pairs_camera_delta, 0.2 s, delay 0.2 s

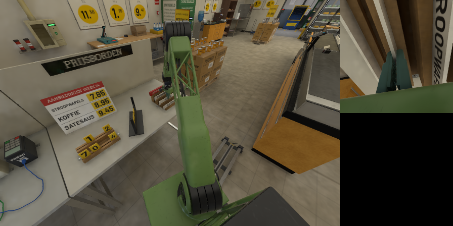R -19 -151 1173, 0 72 70, -72 -48 50, 4. Base. Camera 760, 0 -72 -70

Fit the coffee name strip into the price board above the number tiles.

position x=+0 y=-11 z=-11 rotation rx=+0.1 ry=+0.1 rz=+0.1 grip=-4 | base forward=+0 left=+0 turn_left=+0.0
